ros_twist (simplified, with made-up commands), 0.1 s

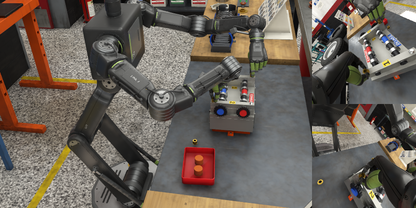R 449 -107 167, 0 0 -100, -49 87 0, 2, tips 15 34 123, 16 59 124, 7 43 72, -10 40 64, -21 39 57. L 599 110 167, 0 0 -100, -12 99 0, 3, tips 18 -34 123, 16 -61 125, 6 -44 64, -10 -41 57, -21 -41 52. Base. Camera 560 -1371 1026, -23 79 -57, 97 22 -7

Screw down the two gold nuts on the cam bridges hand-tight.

right_twist: {linear: {x: -0.003, y: -0.003, z: -0.003}, angular: {x: 0.04, y: 0.00, z: -2.00}}
right_gripper: {position: 0.000}
right_thumb: {thumb_x: 0.004, thumb_y: -0.005, thumb_z: 0.009}
right_index: {index_x: 0.002, index_y: 0.003, index_z: 0.018}
right_middle: {middle_x: 0.000, middle_y: 0.001, middle_z: -0.012}
right_ring: {ring_x: 0.000, ring_y: 0.000, ring_z: -0.013}
right_little: {little_x: 0.000, little_y: 0.010, little_z: -0.017}
left_twist: {linear: {x: 0.002, y: -0.004, z: 0.002}, angular: {x: 0.02, y: -0.01, z: -0.97}}
left_gripper: {position: 0.000}
left_thumb: {thumb_x: -0.001, thumb_y: 0.080, thumb_z: 0.020}
left_index: {index_x: -0.018, index_y: -0.092, index_z: 0.030}
left_middle: {middle_x: 0.000, middle_y: 0.007, middle_z: 0.013}
left_ring: {ring_x: 0.014, ring_y: 0.003, ring_z: 0.003}
left_little: {little_x: 0.000, little_y: 0.000, little_z: 0.000}
cmd_vel: {linear: {x: 0.000, y: 0.000}, angular: {z: 0.00}}
